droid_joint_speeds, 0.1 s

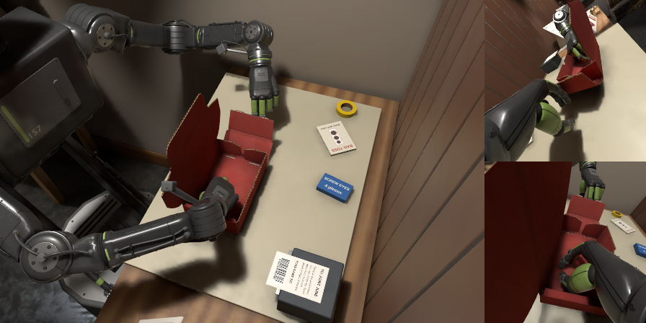R joints 68 4 -73 58 106 -76 -39, 437 100 27, -40 0 -92, -6 100 3, 14, tips 15 41 121, 24 60 125, 9 81 121, -10 43 55, -22 42 49. L joints 0 52 19 99 97 -79 -53, 416 376 63, 18 -24 -95, -57 77 -30, 31, tips 15 -24 124, 24 -70 125, 6 -70 125, -10 -40 66, -22 -39 59. Torso joints 355. Base. Camera 809 -256 895, -34 47 -81, 84 55 -3

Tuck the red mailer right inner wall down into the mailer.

[0.00, 0.00, 0.00, 0.00, 0.00, 0.00, 0.00, 0.96, 0.016, 0.123, -0.052, -0.024, -0.064, -0.031, 0.000, -0.066, 0.001, 0.000, 0.000, 0.000, 0.000, 0.000, 0.000, 0.20, -0.15, -0.10, -0.11, 0.33, -0.14, -0.25, 0.62, -0.001, 0.026, 0.000, 0.000, -0.024, 0.000, 0.000, -0.020, 0.000, 0.000, 0.000, 0.000, 0.000, 0.000, 0.000, 0.000, 0.000, 0.000, 0.00]
